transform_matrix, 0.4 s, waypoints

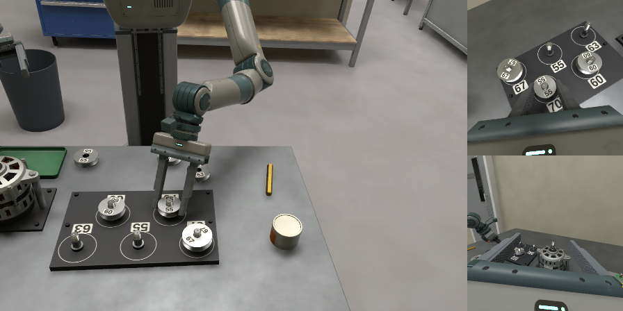R 516 -404 257, 97 21 -7, 20 -97 -12, 128. L 784 -46 40, 46 -29 -84, -53 -85 0, 55. Camera 1419 -130 718, -73 27 -63, 28 96 8
right matrix: 0.095 0.202 0.975 0.516 -0.099 -0.973 0.211 -0.404 0.991 -0.116 -0.072 0.257; gripper: 0.128
left matrix: 0.712 -0.529 0.462 0.784 -0.445 -0.849 -0.285 -0.046 0.543 -0.002 -0.840 0.040; gripper: 0.055

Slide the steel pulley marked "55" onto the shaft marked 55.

right matrix: 0.093 0.202 0.975 0.515 -0.098 -0.973 0.211 -0.404 0.991 -0.115 -0.071 0.257
left matrix: 0.712 -0.529 0.463 0.791 -0.444 -0.849 -0.287 -0.054 0.544 -0.001 -0.839 0.088; gripper: 0.045
